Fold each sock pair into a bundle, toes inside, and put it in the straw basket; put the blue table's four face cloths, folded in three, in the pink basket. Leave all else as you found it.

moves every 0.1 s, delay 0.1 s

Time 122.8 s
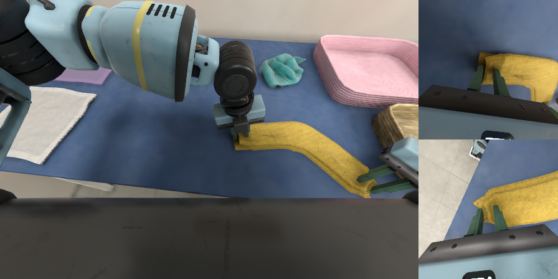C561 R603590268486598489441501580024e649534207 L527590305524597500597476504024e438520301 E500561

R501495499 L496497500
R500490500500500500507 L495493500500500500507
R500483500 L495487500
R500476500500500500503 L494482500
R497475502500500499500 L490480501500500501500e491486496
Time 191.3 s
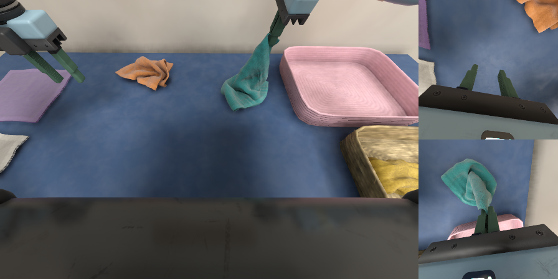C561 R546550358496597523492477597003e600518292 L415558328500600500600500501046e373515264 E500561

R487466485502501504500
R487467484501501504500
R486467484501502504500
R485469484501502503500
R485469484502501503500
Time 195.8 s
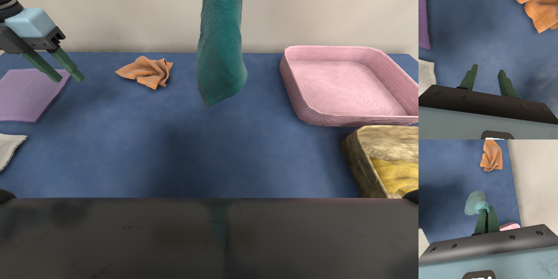C561 R512492325475591534505466594003e585487283 L415558328500600500600500501046e373514264 E500561

hold
hold
hold
hold
hold
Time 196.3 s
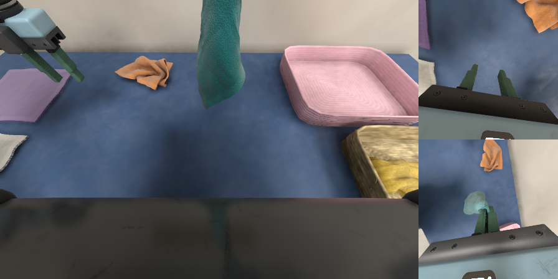C561 R512492325475591534505466594003e585487283 L415558328500600500600500501046e373514264 E500561

hold
hold
hold
hold
hold
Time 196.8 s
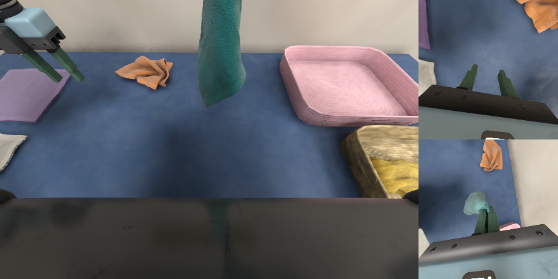C561 R512492325475591534505466594003e585487283 L415558328500600500600500501046e373514264 E500561

hold
hold
hold
hold
hold
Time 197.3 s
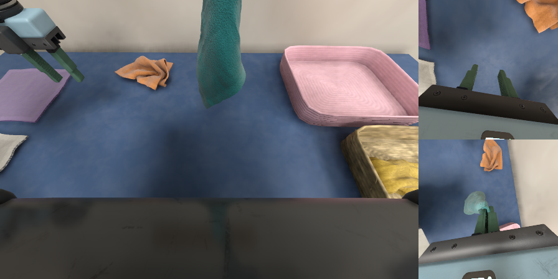C561 R512492325475591534505466594003e585487283 L415558328500600500600500501046e373514264 E500561

hold
hold
hold
hold
hold
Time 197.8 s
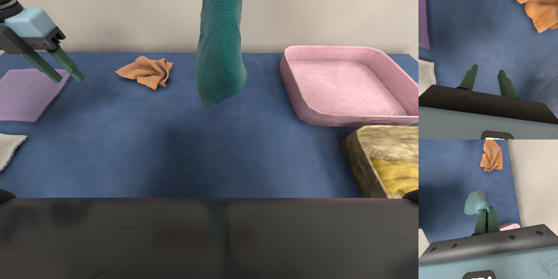C561 R512492325475591534505466594003e585487283 L415558328500600500600500501046e373514264 E500561

hold
hold
hold
hold
hold
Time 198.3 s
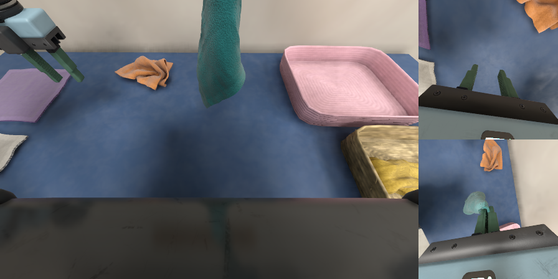C561 R512492325475591534505466594003e585487283 L415558328500600500600500501046e373514264 E500561

hold
hold
R499499500498507503500
R498499500496513507500
R498499500496516508500
R499499500495516508500
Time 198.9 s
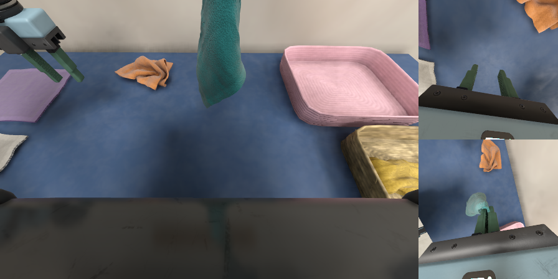C561 R512492325474590534515469594003e585486283 L415558328500600500600500501046e373514264 E500561

R498499500495516508500
R498499500495516508500
R498499500495516508500
R499499500495516508500
R499499500495516508500
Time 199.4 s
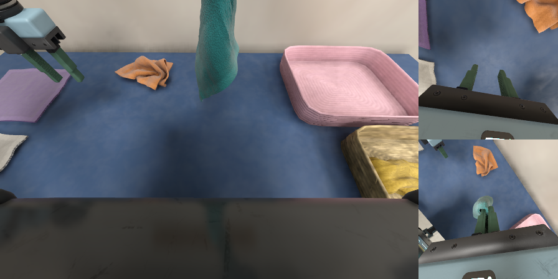C561 R511492325471589534546482587003e586486283 L415558328500600500600500501046e373514264 E500561

R499499500495516508500
R499499500495516508500
R499499500495516507500
R499499500495516507500
R499500500495516508500
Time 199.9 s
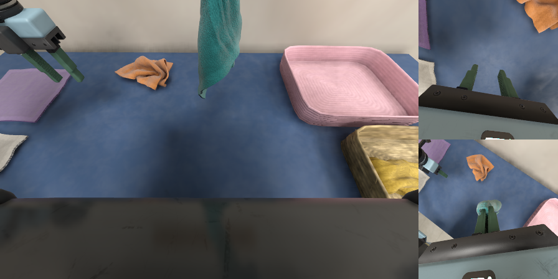C561 R510491325468588535571497570003e587486282 L415558328500600500600500501046e373514264 E500561

R499500501495516508500e501506504
R500500501494515508500
R499500500492514509500
R499499499492514509500
R500500499492513509500
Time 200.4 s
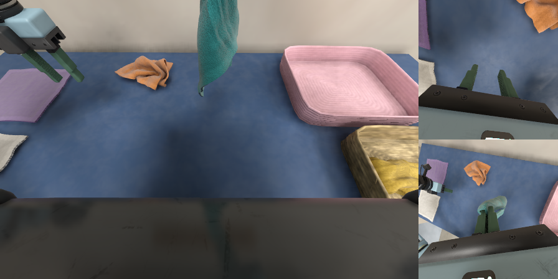C561 R510491325465587535587516547003e588487283 L415558328500600500600500501046e373514264 E500561

R500500500491513510500
R500500500491513510500
R500500500491513509500
R499499499491513509500
R499499500491513510500
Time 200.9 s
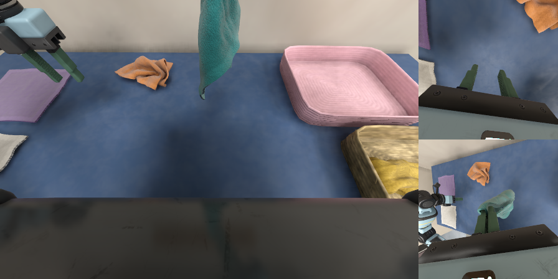C561 R510491325458586531591537520003e590489283 L415558328500600500600500501046e373514264 E500561

R500500500491513510500
R501500500491513509500
R500500500492514509500
R500500500492514509500e504510505
R501500500491513510500
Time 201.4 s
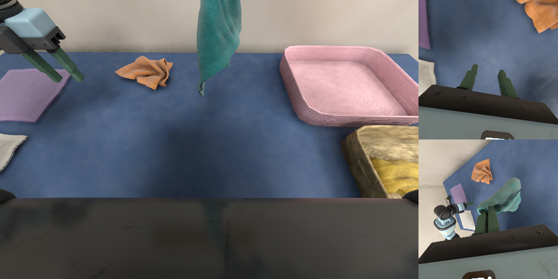C561 R509491325451582529584553491003e593491283 L415558328500600500600500501046e373514264 E500561

R501500501491513510500
R501500501491513509500
R500500500492512508500
R500500500495508506500
hold
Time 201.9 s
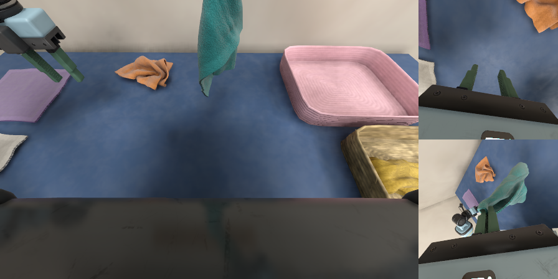C561 R510491325444578529569563463003e596494284 L415557328500600500600500501046e373514264 E500561

hold
hold
hold
hold
R500500500499501500500
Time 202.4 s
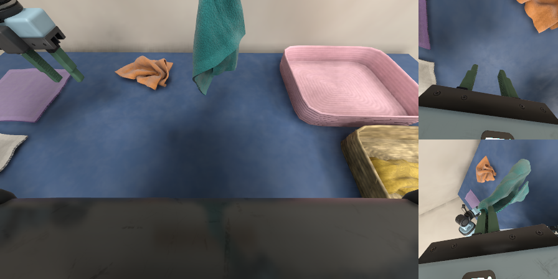C561 R510491325443577529566564461003e597495284 L415557328500600500600500501046e373514264 E500561

R500500500494504503500
R500500500490508507500
R501500500487510508500
R501500500487510508500
R500500500487510508500
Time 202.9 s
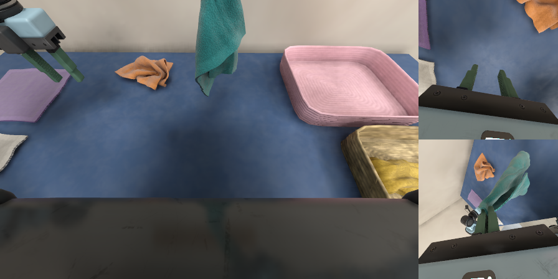C561 R510491325440576525557562447003e598496284 L415557328500600500600500501046e373514264 E500561

R500500500487510508500
R500500500487510508500
R500500500487510508500
R500500500487510508500
R500500500487510508500
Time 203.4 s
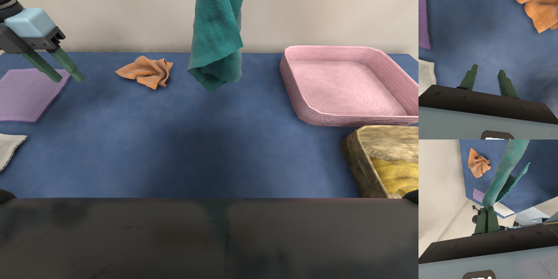C561 R510491325433572519536554424003e600498285 L415557328500600500600500501046e373514264 E500561

R500500500487510508500
R500500500487510508500
R500500500487510508500
R500500500487510508500
R500499501487510508500
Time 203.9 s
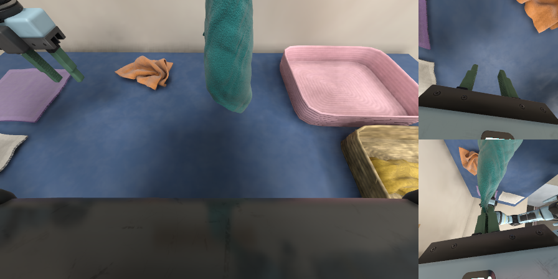C561 R510491325426566516513537408003e603501284 L415557328500600500600500501046e373514264 E500561

R501499501488509508500
R500500500492506505500
hold
hold
hold
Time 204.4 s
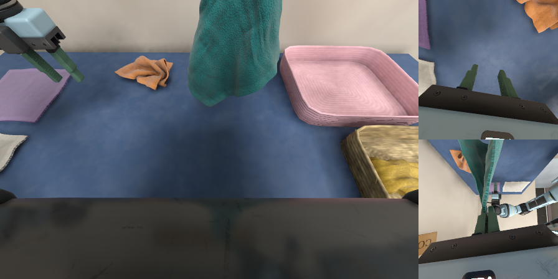C561 R510491325422560515498522402003e606503284 L415557328500600500600500501046e373514264 E500561

hold
hold
hold
hold
hold
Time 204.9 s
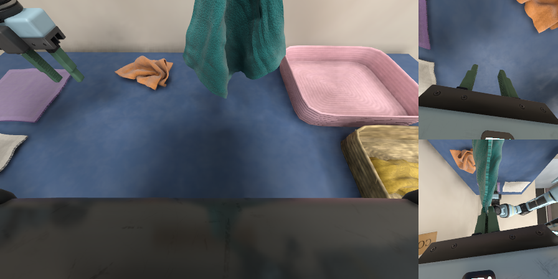C561 R510491325422560515498522402003e606503284 L415557328500600500600500501046e373514264 E500561

hold
hold
hold
hold
hold
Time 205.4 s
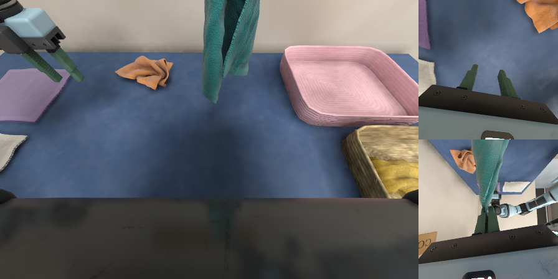C561 R510491325422560515498522402003e606503284 L415557328500600500600500501046e373514264 E500561

hold
hold
hold
hold
hold
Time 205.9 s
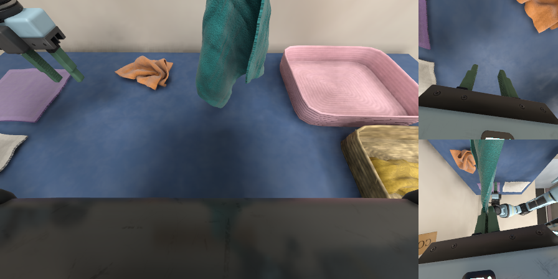C561 R510491325422560515498522402003e606503284 L415557328500600500600500501046e373514264 E500561

hold
hold
hold
hold
hold
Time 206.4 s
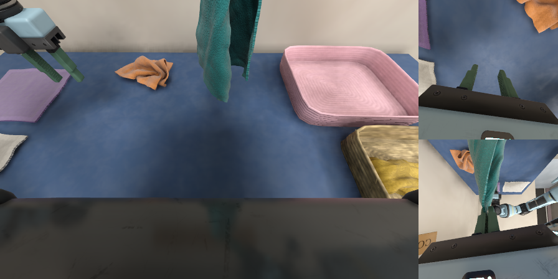C561 R510491325422560515498522402003e606503284 L415557328500600500600500501046e373514264 E500561

hold
hold
hold
hold
hold
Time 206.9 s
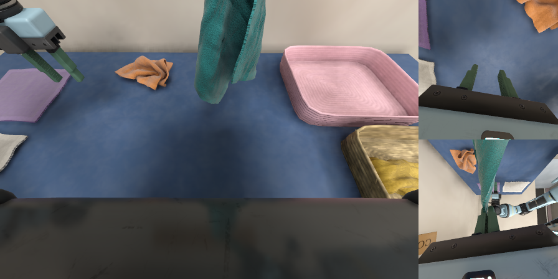C561 R510491325422560515498522402003e606503284 L415557328500600500600500501046e373514264 E500561

hold
hold
hold
hold
hold
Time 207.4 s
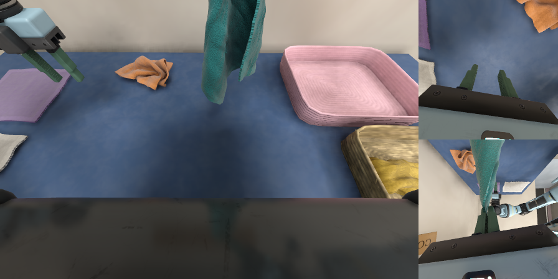C561 R510491325422560515498522402003e606503284 L415557328500600500600500501046e373514264 E500561

hold
hold
hold
hold
hold
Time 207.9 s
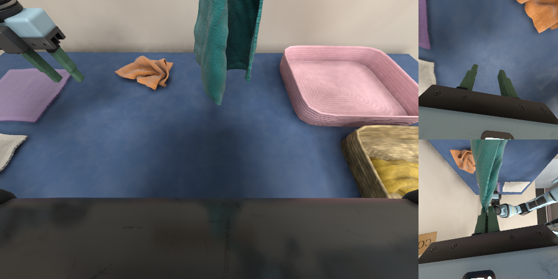C561 R510491325422560515498522402003e606503284 L415557328500600500600500501046e373514264 E500561

hold
hold
hold
hold
hold
